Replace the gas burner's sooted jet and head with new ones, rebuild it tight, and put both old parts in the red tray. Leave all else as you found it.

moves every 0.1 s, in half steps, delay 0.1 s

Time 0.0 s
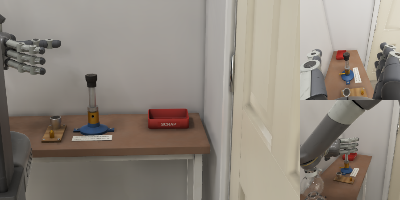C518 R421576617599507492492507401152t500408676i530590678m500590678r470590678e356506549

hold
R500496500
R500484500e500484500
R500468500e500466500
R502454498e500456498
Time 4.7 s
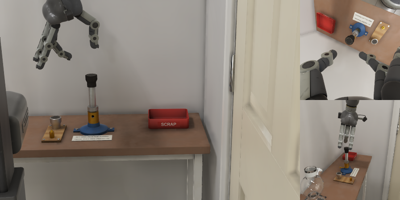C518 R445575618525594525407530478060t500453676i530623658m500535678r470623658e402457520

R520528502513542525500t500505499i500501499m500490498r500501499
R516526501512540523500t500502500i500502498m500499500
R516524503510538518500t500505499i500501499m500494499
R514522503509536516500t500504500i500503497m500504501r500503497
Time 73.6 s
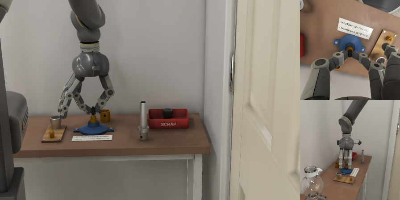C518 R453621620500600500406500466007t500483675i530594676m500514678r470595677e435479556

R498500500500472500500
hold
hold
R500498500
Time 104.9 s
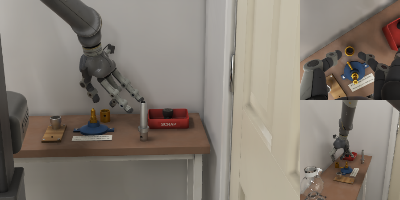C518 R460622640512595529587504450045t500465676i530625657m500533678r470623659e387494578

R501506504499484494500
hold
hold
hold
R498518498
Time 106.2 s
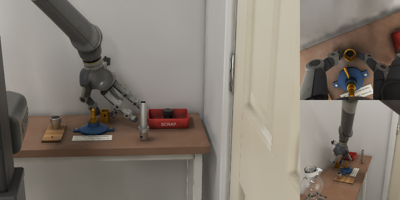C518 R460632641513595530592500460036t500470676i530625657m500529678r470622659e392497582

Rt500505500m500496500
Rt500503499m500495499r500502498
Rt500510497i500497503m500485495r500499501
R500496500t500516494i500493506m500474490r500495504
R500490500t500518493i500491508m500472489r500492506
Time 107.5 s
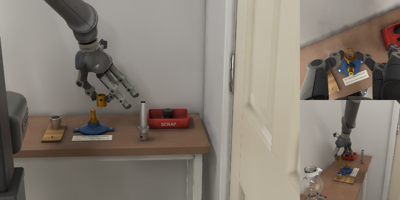C518 R457615634513594530591501459027t500474675i530607670m500524677r470607671e387485570

R480480437
R486496450i500495503e496476469
R493506466498498500500e497490485
R497506483
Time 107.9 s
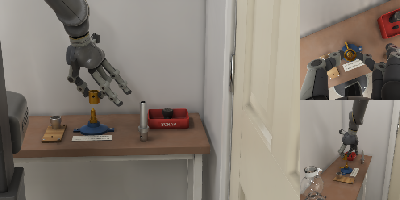C518 R453610621513594530591501460027t500474675i530602673m500524677r470602674e386476560

hold
hold
R500500500
hold
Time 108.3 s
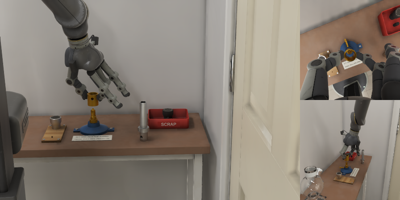C518 R453610619513595530592500460027t500474675i530601674m500524677r470603674e386476559

R498506500502500498500
R496516499503500496500
R498522498
R500528500
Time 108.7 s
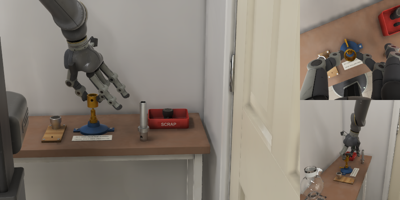C518 R452612619514594531592500460027t500474675i530600674m500524677r470603673e386476559

R500532500
R500534500
R498532500
R500528500
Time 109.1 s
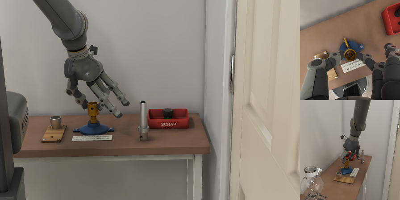C518 R452619619514594531592499460027t500474675i530600674m500524677r470603673e389479564

R500522498
R500518498
R500508500
hold
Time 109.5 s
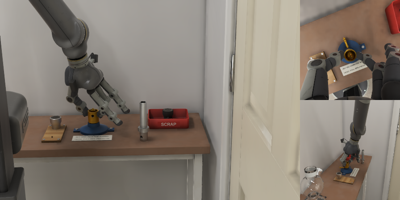C518 R452625619514594531592499460027t500474675i530600674m500524677r470603673e391481567

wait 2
R500502500t500509497m500486495r500503498
Rt500501500m500499500r500501500
Rt500498500m500501500
Rt500497500m500502500
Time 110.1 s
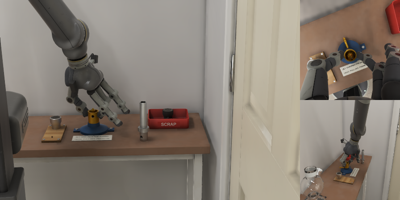C518 R452625619514594531592499460029t500473675i530600674m500526677r470603674e391481567

hold
Rt500498500i500502499m500501500
R500496500t500494500i500510494m500506500r500509494
R500488500i500514491r500513491
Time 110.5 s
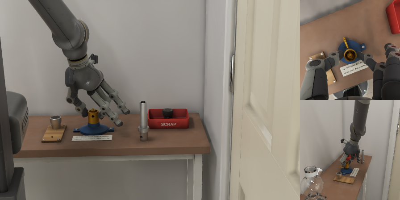C518 R452625619514594531592499460034t500471675i530601674m500528678r470604673e391481567

R500478500i500513491m500504500
R500470500t500497500i500511491r500511492
R505462497497488495500t500504500i500512490m500496500r500511491
R511454494492464488500i500510492
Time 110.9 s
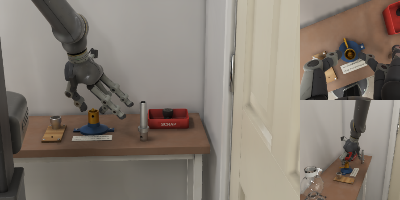C518 R453619619514594531592499461044t500466676i530616664m500532678r470618663e390479564

R522450490487442483500
R529448488482424480500t500499500m500500501
R533446486480414479500t500504499i500499501m500493498r500499500
R538448483480408479500t500502500i500499500m500498500r500500499
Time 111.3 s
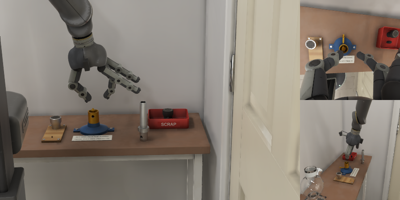C518 R457608617513595527598484510037t500469675i530625657m500529678r470624657e392473557

R540450482480406479500t500506499i500498501m500491498r500499500e535478470
R543456480480404479500t500500501i500501499m500501501r500502498e534482472
R543462480482404480500t500505499i500502498m500492498r500499501e538484475
R545470479483404482500t500498501i500505496m500503501r500501499e541488480
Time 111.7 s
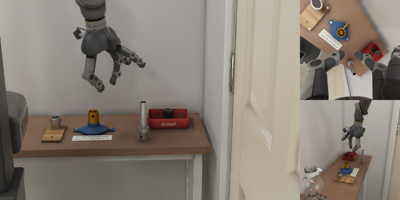C518 R466598612511597521562477575028t500472675i530620661m500524677r470624657e400468549

R546478477483404484500i500505496m500503501r500501500e542494486
R545488479482406486500e540500492
R545496481484406487500i500503497e541504500
R545506481486408489500i500501499
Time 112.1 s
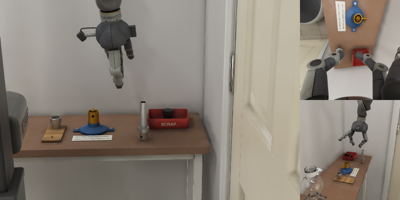C518 R476594607508598515493485599031t500472676i530624657m500526678r470625656e409466545

R543514480486410491500
R541522480485410495500
R540524482484410497500
R538526485486410499500
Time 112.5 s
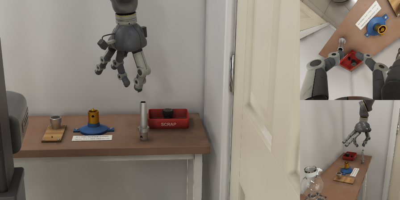C518 R485597602505599509430497571032t500471676i530625657m500526678r470625657e419468547

R531528486485412501500
R523524488489430502500
R515514495493454503500
R509506498496478501500
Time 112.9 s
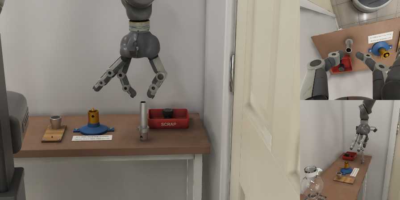C518 R492603599501600501402500520032t500471676i530625657m500526678r470625657e429472550

hold
R500500500500500500500
hold
R500500500
R500502500
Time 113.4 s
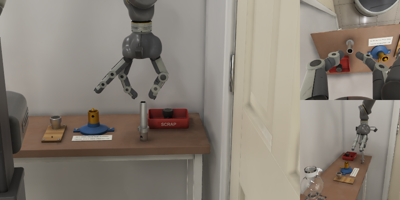C518 R492603599500600500401500514032t500471676i530625657m500526678r470625657e431473550

R498516500
R498530498
R498534500e505514517
R500530500t500503500m500497500e503512517
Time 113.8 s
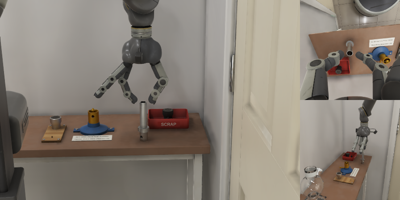C518 R492607599500600500401500514032t500471676i530625657m500526678r470625657e432475552

R498520498t500505500m500496500
R500512500t500505500m500496500
R500506500t500505500m500495500
Rt500505500m500496500
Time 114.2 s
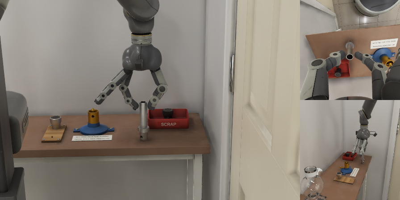C518 R492611599500600500401500514024t500475676i530625657m500522678r470625657e433477554

Rt500505500m500496500
Rt500505500m500495500
Rt500503499i500499501m500494498
Rt500511496i500495505m500482493r500497503
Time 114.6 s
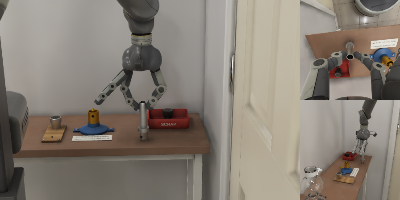C518 R492612599500600500401500514018t500479676i530625657m500520679r470625657e433477554

R500498500t500518492i500493506m500472487r500493506
R500494500t500520491i500492506m500470485r500491508
R500486500t500521491i500490508m500469485r500492507
R500478500i500493505r500492506
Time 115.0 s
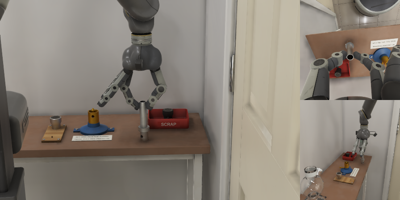C518 R492611599500600500401500514014t500480675i530615666m500518678r470618663e433477554

R498470502500498500500r500492506
R482464509500490500500i500498501r500494504
R461460519500480500500i500497502r500495503
R443458529500470500500i500495503
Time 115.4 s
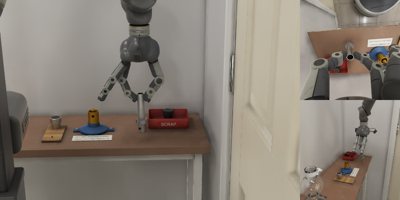C518 R489604600500600500400500509014t500480675i530609669m500518678r470609669e431474551

R432458535500462500500i500495503r500496502
R424458540500456500500r500495503
R420460541500454500500i500497501r500494503
R418466542498456502500
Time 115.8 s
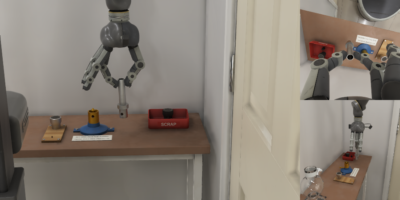C518 R474595609500600501402501479014t500480675i530604672m500518678r470604672e424469547

R420472541498458502500i500497502r500496502
R429480536500462500500i500495502r500496502
R441488531502468500500
R459496522500476502500i500498501r500497501
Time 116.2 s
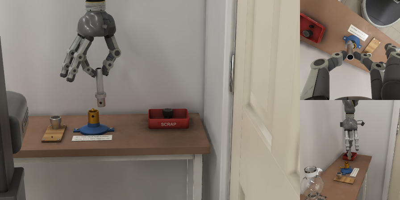C518 R458590617501600500413500450014t500480675i530599675m500518678r470599675e418467545

R475502513500486502500i500497501r500498501
R491502506
Rr500498501
R500498500
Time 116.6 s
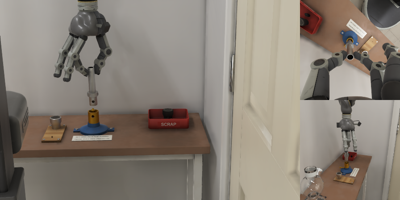C518 R453590620500600500418500442014t500480675i530595676m500518678r470596676e417467545

hold
R500500500
R500506500498500502500
R500514500497498504500
R500522500
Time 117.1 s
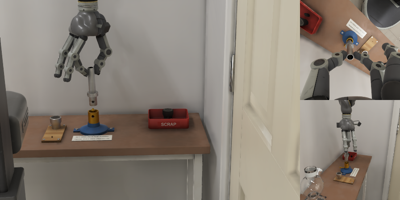C518 R453591620499600499418499442014t500480675i530595676m500518678r470595676e417467546

R500526500
R500528500
R500528500
R500522500
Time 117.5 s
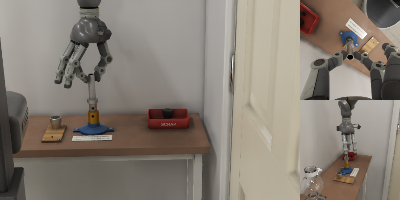C518 R453597620498600499419498442014t500480675i530595676m500518678r470595676e419469549

R498516498e511506506
R500508500e510504502
R500502500e504502501
Re502502502
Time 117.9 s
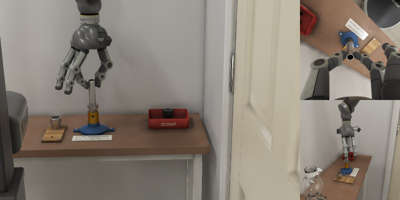C518 R453600620498600499419498442014t500481675i530595676m500518678r470595677e421470551

hold
R500502500500504500500t500521490m500467483
R500502500500520500500t500522490m500465482
R500502500498542500500
R500502500498570500500
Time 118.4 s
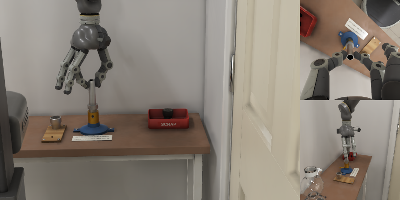C518 R453600620498600499415498447014t500481675i530595676m500518678r470595677e420470551

R500502500500596500500
R500502500500608500500
R500502500500608500500
R498502500500608500500
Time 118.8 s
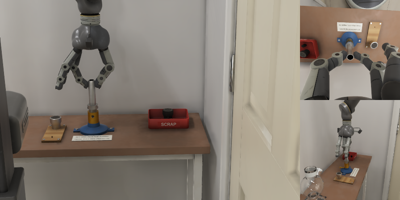C518 R453600620497600500401497511014t500481675i530595676m500518678r470595677e417471552

R498502500500608500500
R500502500500608500500e465504511
R498502500500606500500
R498502500500606500500
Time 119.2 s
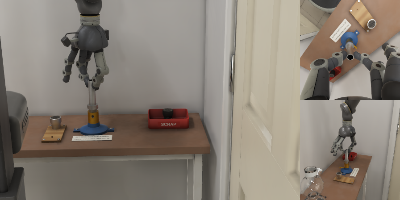C518 R453600620498600502441497581014t500481675i530595676m500518678r470595677e411471554

R500502500500608500500
R498502500500608500500
R498502500500608500500
R500502500498608500500e454516523
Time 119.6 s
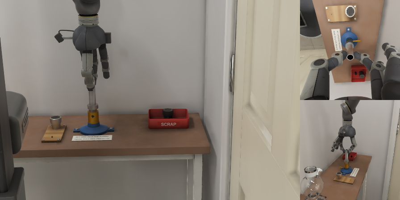C518 R453600620500600503519497598014t500481675i530595676m500518678r470595677e403472556

R500502500498610500500
R498502502500610500500
R500502500500612500500
R500502500500614500500e445534531
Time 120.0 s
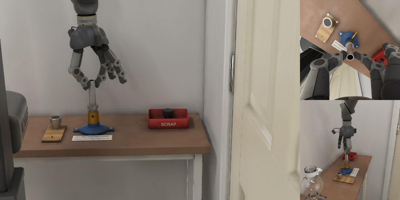C518 R453600620502600502586498551014t500481675i530595676m500518678r470595677e394476561

R500502500500614500500
R500502500500612500500
R500502500500612500500
R500502500500612500500
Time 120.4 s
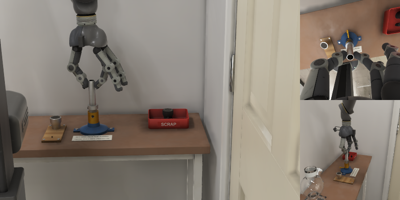C518 R453601620502600500595498467014t500481675i530595676m500518678r470595677e382483568

R500502500500612500500
R500502500500612500500e456564536
R500502500500614500500
R500502500500612502500
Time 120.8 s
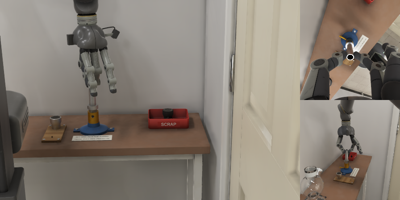C518 R453601620502600498536498407014t500481675i530595676m500518678r470595677e372495575

R500502500500612502500
R500502500500612500500
R500502500500612500500
R500504500500602500500t500514495m500478491
